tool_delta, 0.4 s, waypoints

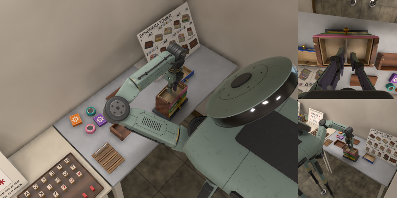R 116 1047 837, -1 100 0, -61 0 -79, 15. Base. Camera 2005, 0 81 59, 100 0 0

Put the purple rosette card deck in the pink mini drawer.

R450566486499501466540 B500500500
